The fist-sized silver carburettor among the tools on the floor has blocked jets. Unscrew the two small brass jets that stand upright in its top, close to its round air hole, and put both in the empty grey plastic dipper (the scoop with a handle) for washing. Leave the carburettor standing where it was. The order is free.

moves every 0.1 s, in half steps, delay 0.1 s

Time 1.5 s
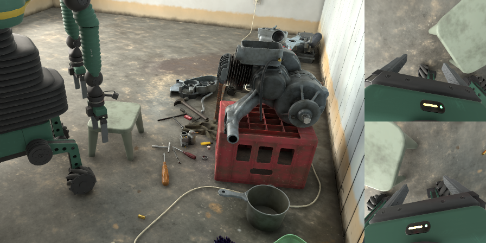C531 R417707553500600500555500416110e412561548 L375697631500600500555500416110e370551627

B481436581
B481436580
B481437579
B482439577
B483441574
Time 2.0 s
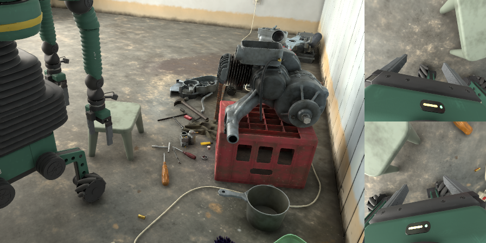C531 R419707546500600500578500437110e416561539 L355697607500600500578500437110e351551602

B483445570
B484449565
B485453559
B487458553
B488463547
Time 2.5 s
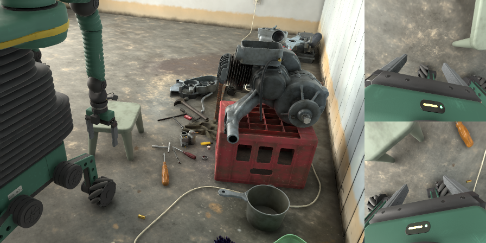C531 R423707541500600500591500459110e421561534 L346697585500600500591500458110e342551578

B490469539
B491475531
B494482524
B496488516
B498495507
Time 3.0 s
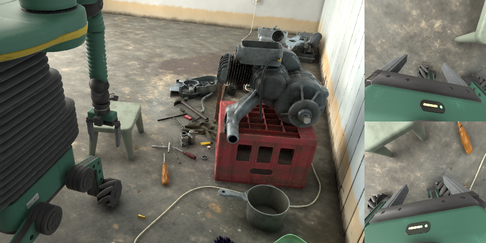C531 R425707539500600500596500470110e425561531 L343697572500600500596500470110e341551564

B501495507
B505487518
B509475534
B512465548
B515457559
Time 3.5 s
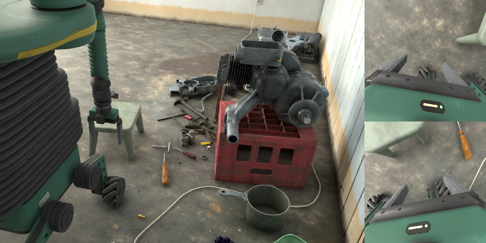C531 R427707543501600500598499478110e427561534 L342697570501600500598499478110e341551561

R501498498 B517453566
B519452569
B519453568
B517456563
B514462555
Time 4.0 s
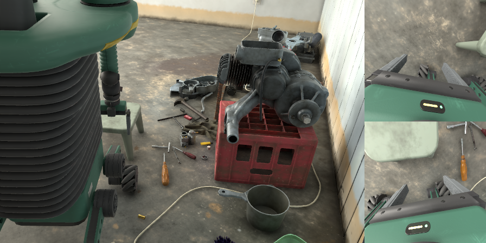C531 R432707559500600500600500503110e434561550 L344697564500600500600500503110e344551555

B511470543
B507480529
B503491514
hold
hold
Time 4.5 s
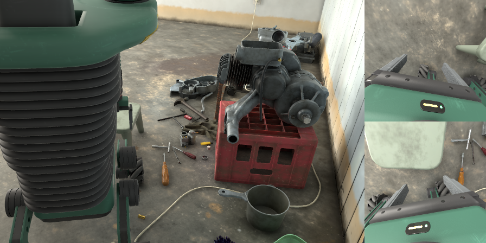C531 R433707567500600500599500515110e436561560 L344697561500600500599500515110e346551552

hold
hold
hold
hold
R500496500
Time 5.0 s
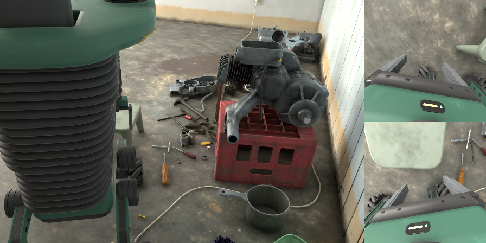C531 R433707567500600500599500515110e436561560 L344697561500600500599500515110e346551552

Re499500504 Le499500502
hold
Re497500508 Le498500506
hold
Re497500510 Le498500506
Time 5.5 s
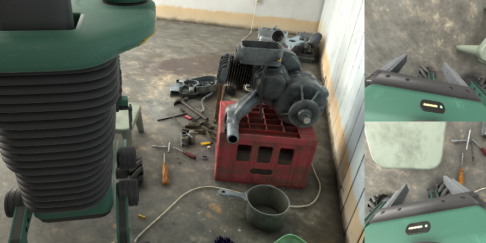C531 R433707567500600500599500515110e436561561 L344697561500600500599500515110e346551552

Re499498512 L500494500e498498506
Re499500512 Le498500509
R500496500e499498512 Le498498506
Re499500512 Le498500506
Re499500512 Le500500507
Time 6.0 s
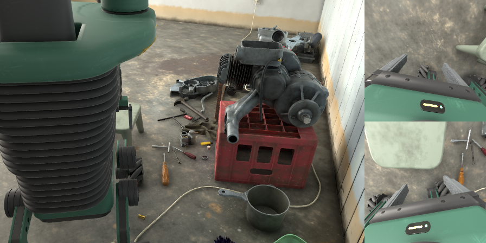C531 R433707567500600500599500515110e435561563 L344697561500600500599500515110e346551554

Re499500512 Le500500507
Re499500512 Le500500507
R500496500e499500512 Le498500506
Re497500510 Le499500504
Re498500509 Le499500504
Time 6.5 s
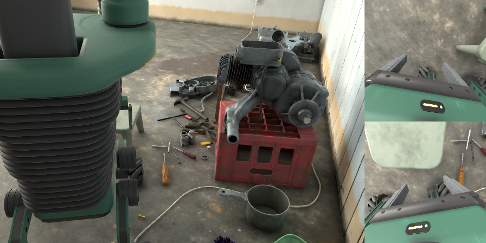C531 R433707567500600500599500515110e435561567 L344697561500600500599500515110e345551556

Re498500509 Le500500503
Re497500508 Le500500503
Re498502506 Le500500500
Re499500504 Le498500499
Re500500503 Le500500497
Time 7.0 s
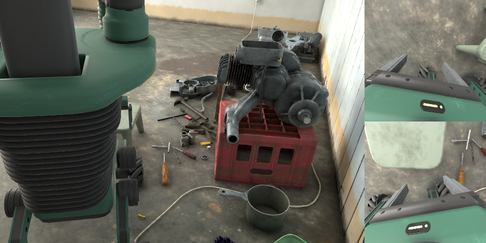C531 R433707567500600500599500515110e435560569 L344697561500600500599500515110e345550557

Re499502502 Le501500496
Re499502502 Le501502496
Re498500499 Le502502494
Re500500497 Le502502494
Re500500497 Le503502492
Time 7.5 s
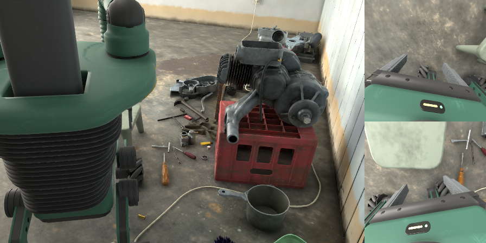C531 R433707567500600500599500515110e435560569 L344697561500600500599500515110e345550556

Re501502496 Le502502491
Re499502494 Le503502490
Re500500493 Le503502490
Re500502493 Le504504488
Re500502490 Le502504487
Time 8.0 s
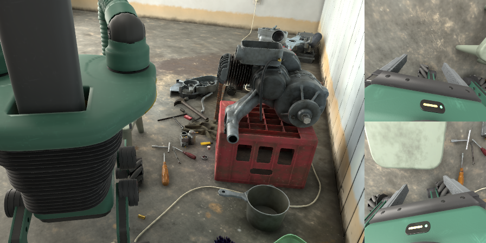C531 R433707567500600500599500515110e435560568 L344697561500600500599500515110e346551553

Re500502490 Le504504485
Re501502488 Le504504485
Re500502487 Le502504484
Re501502486 Le503506482
Re502502484 Le504506481
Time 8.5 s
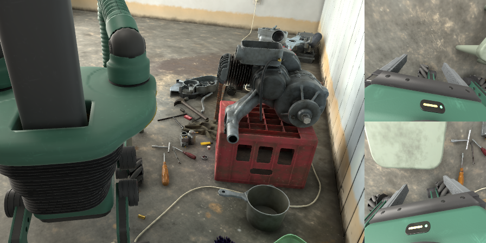C531 R433707567500600500599500515110e435560565 L344697561500600500599500515110e347551549

Re502504484 Le506506479
Re502504481 Le506506479
Re502504481 Le504508478
Re500504483 Le504508481
Re499504484 Le503508482
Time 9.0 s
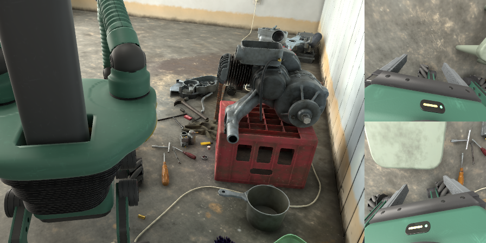C531 R433707567500600500599500515110e436561561 L344697561500600500599500515110e348552543

Re501504486 L501500498e504508485
R500500500e500506487 Le502508487
Re501506488 Le504506488
Re500504490 Le503506490
Re502504491 Le502506491
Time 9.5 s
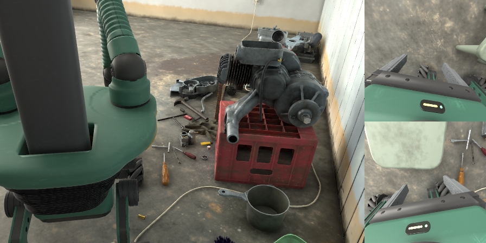C531 R433707567500600500599500515110e437561557 L344697561500600500599500515110e349554539

hold
Re501504496 Le501504496
R500500500
hold
hold
